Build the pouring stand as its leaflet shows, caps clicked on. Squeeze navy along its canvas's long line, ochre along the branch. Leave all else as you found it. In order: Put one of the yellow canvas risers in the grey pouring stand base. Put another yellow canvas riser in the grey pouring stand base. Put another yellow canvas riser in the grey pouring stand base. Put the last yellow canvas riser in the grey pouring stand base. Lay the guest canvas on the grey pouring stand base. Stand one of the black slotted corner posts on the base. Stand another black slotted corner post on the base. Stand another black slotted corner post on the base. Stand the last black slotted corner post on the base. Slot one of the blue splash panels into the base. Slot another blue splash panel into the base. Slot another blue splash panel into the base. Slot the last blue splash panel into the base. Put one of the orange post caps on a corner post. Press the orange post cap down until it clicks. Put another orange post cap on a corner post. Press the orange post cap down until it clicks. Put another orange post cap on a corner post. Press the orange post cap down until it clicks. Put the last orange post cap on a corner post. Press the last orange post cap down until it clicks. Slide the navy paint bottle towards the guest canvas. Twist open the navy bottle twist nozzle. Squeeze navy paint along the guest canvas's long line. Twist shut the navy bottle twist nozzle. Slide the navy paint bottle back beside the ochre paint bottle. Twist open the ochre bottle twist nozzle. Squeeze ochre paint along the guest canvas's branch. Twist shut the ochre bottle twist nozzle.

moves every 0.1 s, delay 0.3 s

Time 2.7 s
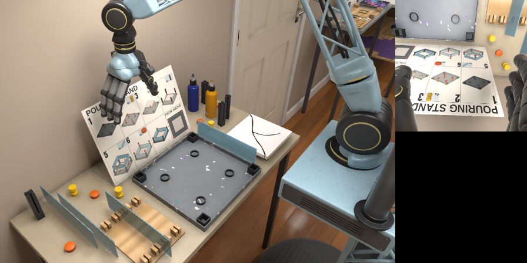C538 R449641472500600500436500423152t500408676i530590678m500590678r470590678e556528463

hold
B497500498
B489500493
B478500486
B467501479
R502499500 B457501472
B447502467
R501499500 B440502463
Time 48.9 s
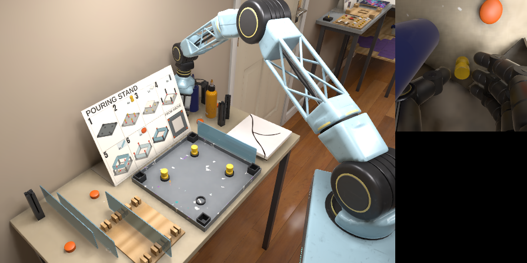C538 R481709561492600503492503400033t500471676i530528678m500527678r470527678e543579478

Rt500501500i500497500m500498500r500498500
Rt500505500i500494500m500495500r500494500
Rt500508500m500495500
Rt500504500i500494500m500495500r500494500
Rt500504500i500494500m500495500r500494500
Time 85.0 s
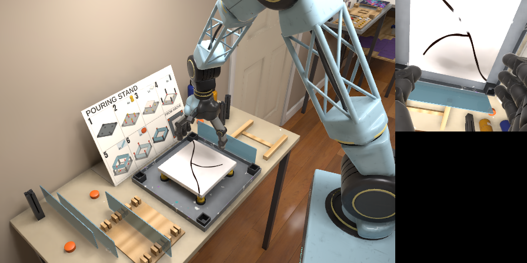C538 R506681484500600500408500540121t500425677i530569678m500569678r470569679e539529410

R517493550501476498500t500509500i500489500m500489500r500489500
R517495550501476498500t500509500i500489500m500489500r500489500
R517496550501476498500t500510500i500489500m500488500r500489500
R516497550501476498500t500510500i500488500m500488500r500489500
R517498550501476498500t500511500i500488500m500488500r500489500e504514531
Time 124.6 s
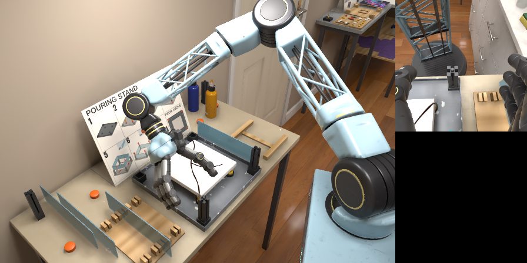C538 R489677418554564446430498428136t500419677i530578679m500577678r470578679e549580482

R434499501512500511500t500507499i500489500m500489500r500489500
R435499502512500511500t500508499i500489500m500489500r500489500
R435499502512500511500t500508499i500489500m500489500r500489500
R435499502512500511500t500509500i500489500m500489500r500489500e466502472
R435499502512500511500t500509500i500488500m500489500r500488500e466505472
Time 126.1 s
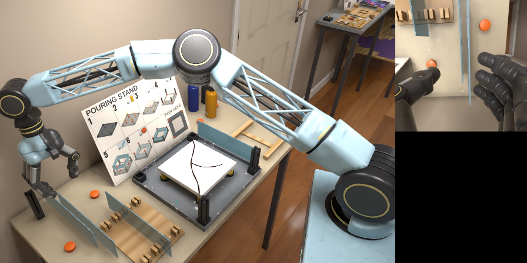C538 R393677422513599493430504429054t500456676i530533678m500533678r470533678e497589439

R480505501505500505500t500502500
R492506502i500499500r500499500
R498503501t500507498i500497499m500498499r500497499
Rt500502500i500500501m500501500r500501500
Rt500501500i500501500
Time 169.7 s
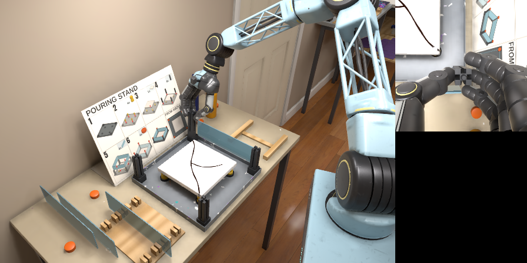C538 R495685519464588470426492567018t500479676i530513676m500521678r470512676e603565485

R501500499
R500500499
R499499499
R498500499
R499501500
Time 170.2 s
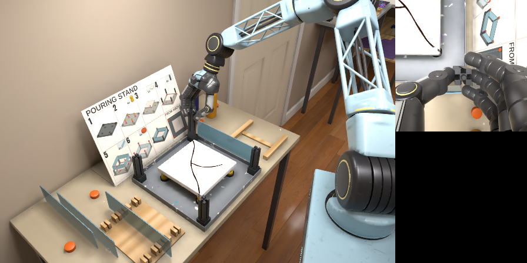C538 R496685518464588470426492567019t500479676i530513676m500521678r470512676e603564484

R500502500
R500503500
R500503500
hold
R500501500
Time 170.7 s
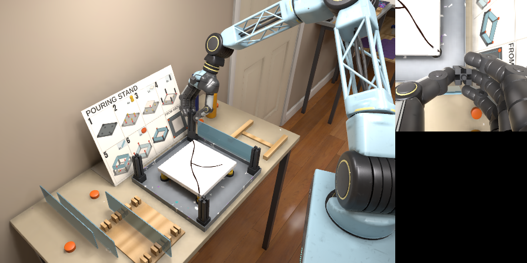C538 R495685518464588470426492567018t500479676i530513676m500521678r470512676e603564484

R499500500
R498501500
R498500501
R500500501
R501501501
hold
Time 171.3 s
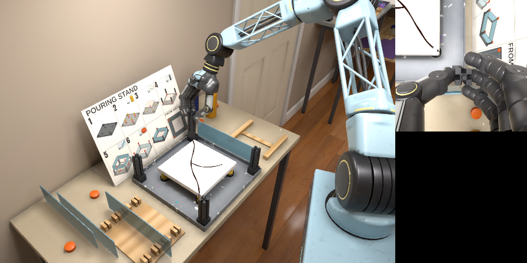C538 R495685518464588470426492567018t500479676i530513676m500521678r470512676e603564484

R501502500
R500502499
R499502499
R499503500
R500502500
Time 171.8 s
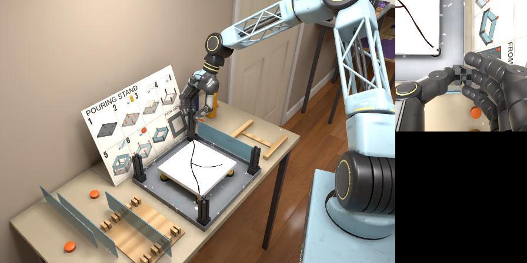C538 R495685519464588470426492567019t500479676i530513676m500521678r470512676e603565485

R501501500
hold
hold
R499502499
R499503499
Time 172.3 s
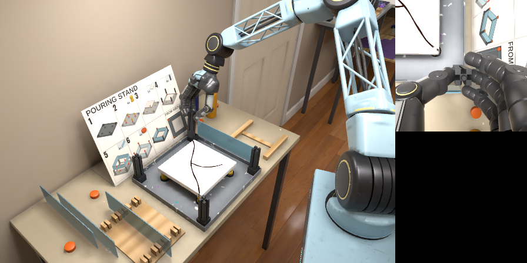C538 R495685519464588470426492567018t500479676i530513676m500521678r470512676e603565485

hold
R501503500
R502502499
R500501499
R499502499
hold
R500503499
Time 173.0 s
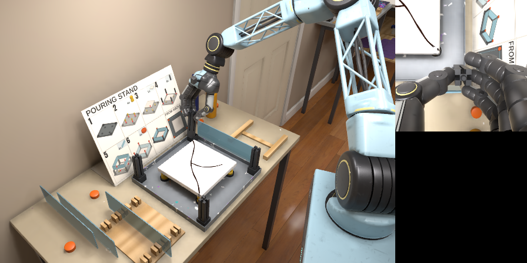C538 R496685519464588470426492567018t500479676i530513676m500521678r470512676e603564485

hold
R501502499
R501501499
R500502499
hold
R500503499
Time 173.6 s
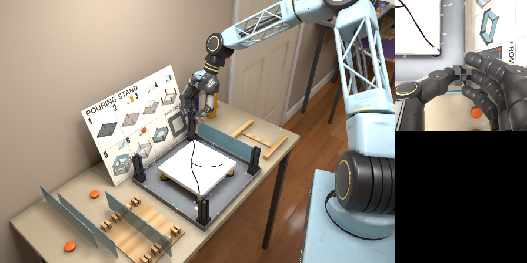C538 R496685519464588471426492567018t500479676i530513676m500521678r470512676e603564484

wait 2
R500502498
R501501498
R501502499
hold
R499503500
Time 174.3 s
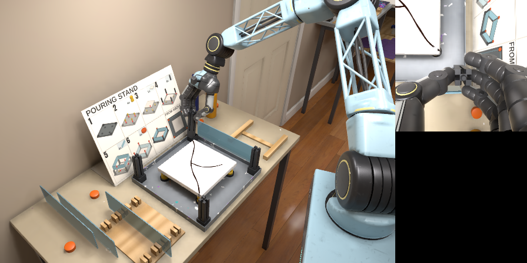C538 R496685518464588471426492567018t500479676i530513676m500521678r470512676e603564484

hold
R500502498
R500501497
R499501497
R498501498
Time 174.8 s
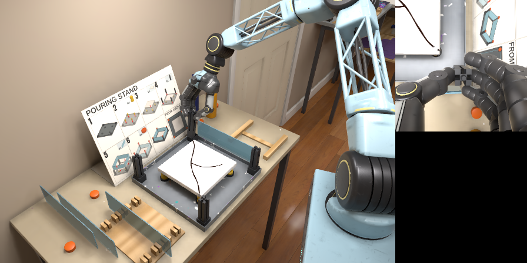C538 R496685518464588471426492567018t500479676i530513676m500521678r470512676e603564484

R498500500
hold
R499500501
R498499501
R499500501
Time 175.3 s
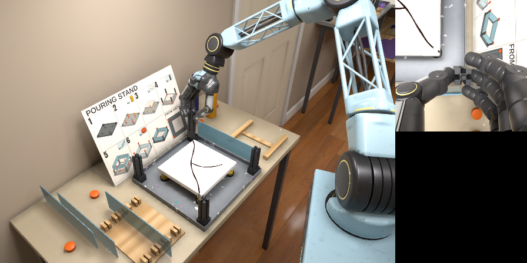C538 R495685518464588471426492567019t500479676i530513676m500521678r470512676e603564484

R500502500
R501503500
R500503500
hold
R500502499
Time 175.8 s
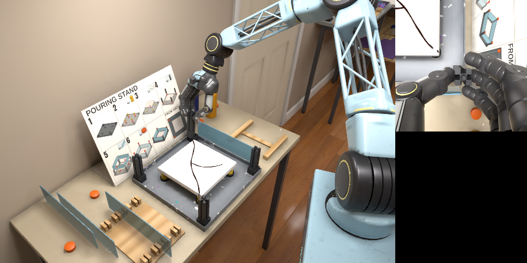C538 R495685518464588470426492567019t500479676i530513676m500521678r470512676e602564484

R499501499
R498501500
R499501501
R500500502
hold
R500500500
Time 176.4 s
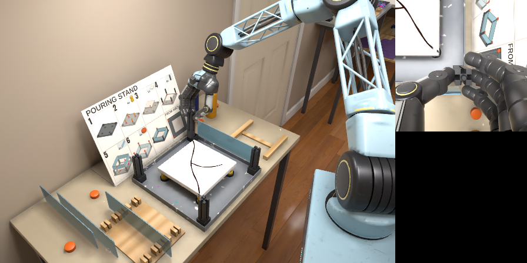C538 R495685518464588470426492567018t500479676i530513676m500521678r470512676e602564484

R501499500
hold
R501501501
R500503500
R500503500
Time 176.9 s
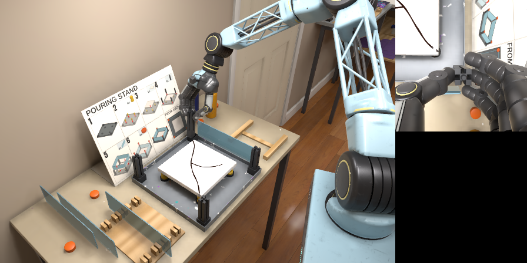C538 R495685519464588470426492567019t500479676i530513676m500521678r470512676e602564484

R500504500
R500503499
R500502499
R500501500
hold
R500502500
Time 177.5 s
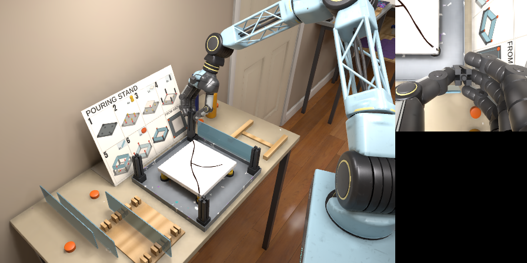C538 R495685519464588470426492567018t500480676i530513676m500521678r470512676e602565485

R500503500
hold
hold
R500502499
R501502499
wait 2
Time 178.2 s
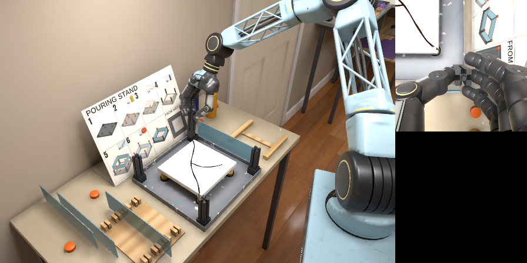C538 R495685519464588470426492567018t500479676i530513676m500521678r470512676e602565485

R500503499
hold
hold
R501502498
hold
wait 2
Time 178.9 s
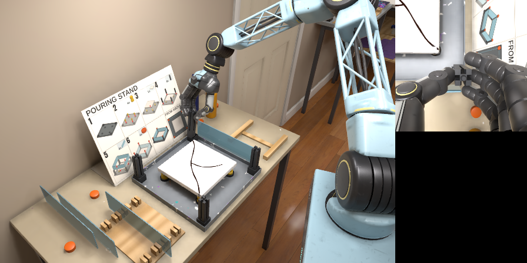C538 R496685519464588471426492567018t500480676i530513676m500521678r470512676e603564484

R500503500
hold
R501502498
R501501497
R500502498
hold
R500503500
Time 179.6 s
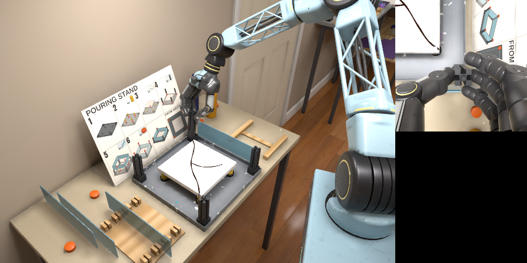C538 R496685519464588471426492567018t500479676i530513676m500521678r470512676e603564484

hold
hold
R501502498
R501501496
R501501496
R500500497
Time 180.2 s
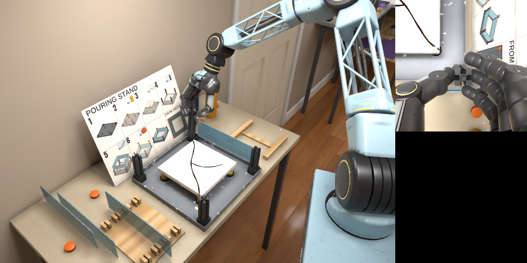C538 R496685519464588471426492567018t500479676i530513676m500521678r470512676e603564484

R499501498
R499501499
R499499500
R499500500
hold
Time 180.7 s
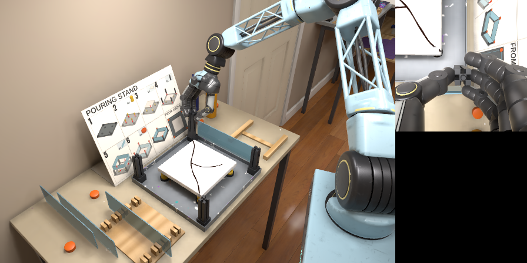C538 R496685518464588471426492567018t500479676i530513676m500521678r470512676e603563484

R499499499
hold
R499501500
R500503500
R500503500
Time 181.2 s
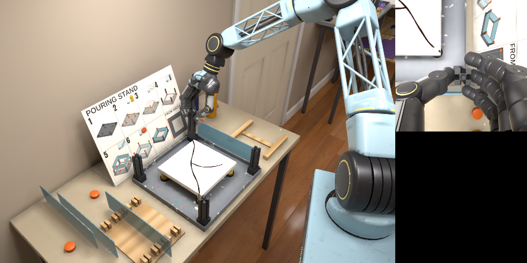C538 R496685518464588470426492567019t500479676i530513676m500521678r470512676e603563484

R501504500
R500503499
R499502499
R498501499
hold
R498500500
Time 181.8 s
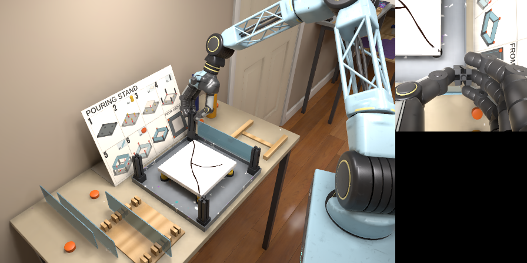C538 R496685518464588470426492567018t500480676i530513676m500521678r470512676e603564484

R498500500
hold
R499499501
R499500501
R499501500
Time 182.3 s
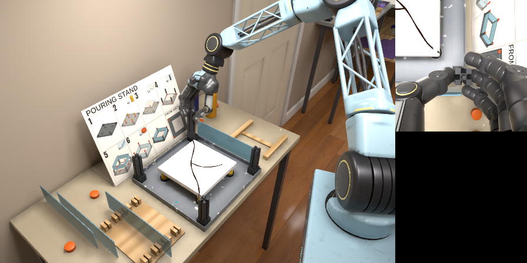C538 R495685518464588470426492567018t500479676i530513676m500521678r470512676e602564484

R500502499
R500503499
R500503500
R501502500
R500502500
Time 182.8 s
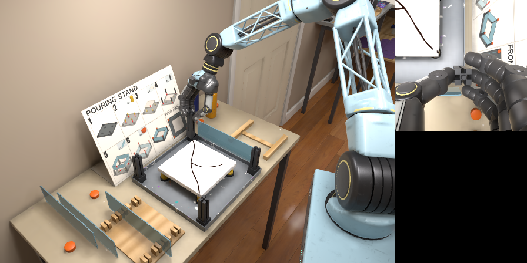C538 R495685518464588470426492567018t500479676i530513676m500521678r470512676e602564484

R499500500
R498501501
R498500501
R500499501
R500500500
R501499501
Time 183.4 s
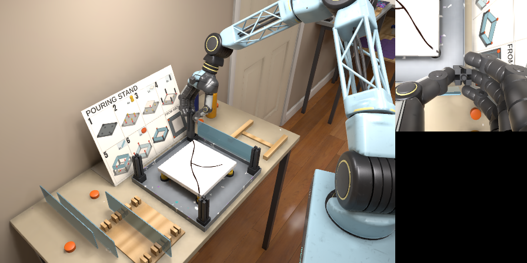C538 R494685518464588470426492567018t500479676i530513676m500521678r470512676e602564484

R500499502
R500500502
R500502500
R500503500
R500503500
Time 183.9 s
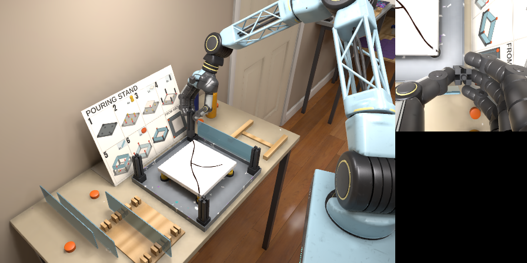C538 R495685519464588470426492567019t500479676i530513676m500521679r470512676e601564484

R500503499
hold
R500501500
hold
hold
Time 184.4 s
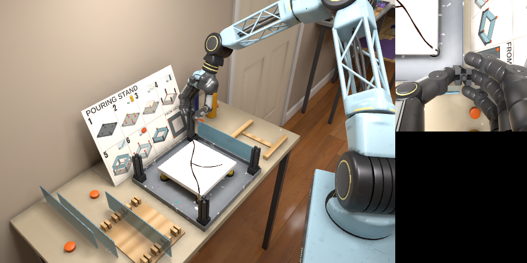C538 R495685519464588470426492567018t500479676i530513676m500521678r470512676e602564484

R500502499
R500503499
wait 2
R500502500
R500501500
R500502500
hold
R500503500
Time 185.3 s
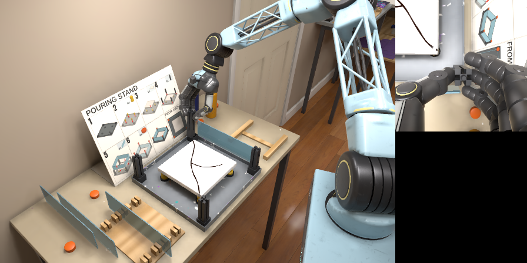C538 R495685519464588470426492567018t500479676i530513676m500521678r470512676e602564484

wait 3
R500499499
R500497499
R499497499
hold
R500499500
hold
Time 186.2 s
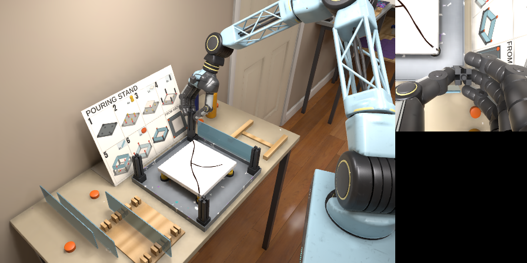C538 R495685519464588470426492567019t500479676i530513676m500521679r470512676e602564484

hold
R501498499504500498500
R502497498507500495500
hold
hold
hold
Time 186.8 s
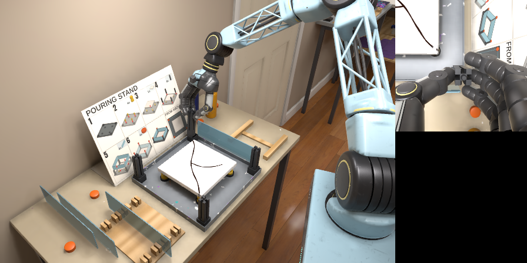C538 R495684519466590473426491566019t500479676i530513676m500521679r470512676e600560482

hold
hold
hold
R500501500501500500500
R499502499
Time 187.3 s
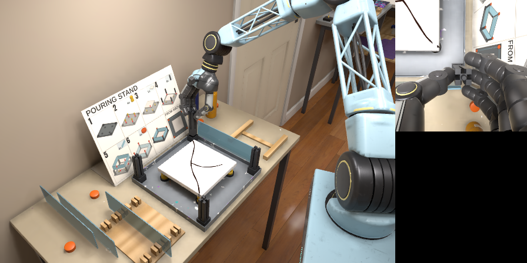C538 R496684519468592476426491566019t500479676i530513676m500521679r470512676e599559481

R499504498
R500506499
R500506500
R500505500
R500505500
